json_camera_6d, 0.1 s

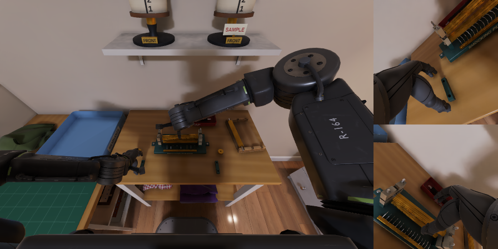R -34 23 585, 0 66 75, -4 -75 66, 68, tips 13 -1 105, 20 79 106, 5 79 106, -8 34 55, -18 33 50. L -220 177 568, 0 66 75, 10 75 -66, 74, tips 13 4 104, 20 -83 105, 5 -83 105, -8 -33 56, -18 -33 50. Base. Head 0 49. Camera 587, 0 -66 -75
{"right": {"position": [-0.034, 0.023, 0.585], "rotation": [-0.999, 0.032, -0.026, -0.041, -0.751, 0.659], "gripper": 0.068, "thumb": [0.013, -0.001, 0.105], "index": [0.020, 0.079, 0.106], "middle": [0.005, 0.079, 0.106], "ring": [-0.008, 0.034, 0.055], "little": [-0.018, 0.033, 0.050]}, "left": {"position": [-0.220, 0.177, 0.568], "rotation": [0.995, -0.072, 0.062, 0.095, 0.749, -0.656], "gripper": 0.074, "thumb": [0.013, 0.004, 0.104], "index": [0.020, -0.083, 0.105], "middle": [0.005, -0.083, 0.105], "ring": [-0.008, -0.033, 0.056], "little": [-0.018, -0.033, 0.050]}, "base": [0.000, 0.000, 0.000], "head": [0.002, 0.852]}

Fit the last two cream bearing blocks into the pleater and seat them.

{"right": {"position": [-0.034, 0.033, 0.596], "rotation": [-0.999, 0.036, -0.028, -0.045, -0.751, 0.659], "gripper": 0.048, "thumb": [0.013, 0.010, 0.105], "index": [0.020, 0.069, 0.106], "middle": [0.005, 0.068, 0.106], "ring": [-0.008, 0.034, 0.055], "little": [-0.018, 0.033, 0.049]}, "left": {"position": [-0.220, 0.176, 0.568], "rotation": [0.995, -0.072, 0.062, 0.095, 0.749, -0.656], "gripper": 0.074, "thumb": [0.013, 0.005, 0.104], "index": [0.020, -0.083, 0.105], "middle": [0.005, -0.082, 0.105], "ring": [-0.008, -0.034, 0.055], "little": [-0.018, -0.033, 0.050]}, "base": [0.000, 0.000, 0.000], "head": [0.004, 0.851]}
